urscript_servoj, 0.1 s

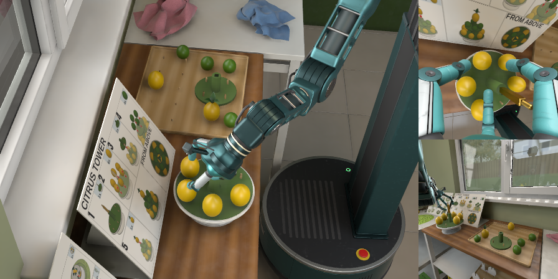R joints -56 45 69 -21 -73 159, 503 426 190, 44 -30 -85, -46 -89 8, 64, tips 0 -40 153, 35 20 152, -35 20 153. Torso joints 658. Base. Camera 504 1354 1320, -1 -68 -74, -100 -2 4
servoj([-0.9821, 0.7876, 1.2023, -0.3611, -1.2729, 2.7800])
rq_move(144)
set_thumb([0.000, -0.040, 0.153])
set_index([0.035, 0.020, 0.152])
set_middle([-0.035, 0.020, 0.153])
set_torso([0.658])
set_base([0.000, 0.000, 0.0000])

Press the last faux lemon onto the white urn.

servoj([-0.9963, 0.7672, 1.4341, -0.3512, -1.4849, 2.7726])
rq_move(145)
